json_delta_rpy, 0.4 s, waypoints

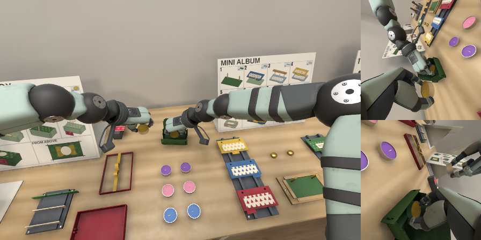R 526 26 40, 34 4 -94, -3 100 3, 20, tips 13 16 105, 13 61 105, 5 37 56, -8 35 50. L 479 129 131, 33 11 -94, -42 91 -4, 20, tips 13 -16 104, 13 -61 106, 5 -37 56, -8 -35 50. Base. Head 0 46. Camera 135 1 525, 69 0 -72, 0 -100 0

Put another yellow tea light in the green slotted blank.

{"right": {"position": {"x": 2.0, "y": 0.0, "z": -22.0}, "rotation": {"roll": 0.0, "pitch": -0.1, "yaw": 0.0}, "grip": 0.07, "thumb": {"thumb_x": -0.4, "thumb_y": 6.3, "thumb_z": -1.7}, "index": {"index_x": -0.1, "index_y": -6.4, "index_z": -1.1}, "middle": {"middle_x": 0.0, "middle_y": 0.0, "middle_z": 0.4}, "ring": {"ring_x": 0.0, "ring_y": 0.0, "ring_z": -0.1}}, "left": {"position": {"x": -1.1, "y": -0.7, "z": -0.1}, "grip": 0.07, "thumb": {"thumb_x": -0.3, "thumb_y": -5.0, "thumb_z": -1.1}, "index": {"index_x": -0.1, "index_y": 4.4, "index_z": -1.3}, "middle": {"middle_x": 0.0, "middle_y": 0.0, "middle_z": 0.8}, "ring": {"ring_x": 0.0, "ring_y": 0.0, "ring_z": -0.1}}, "base": {"forward": 0.1, "left": 0.0, "turn_left": 0.0}}
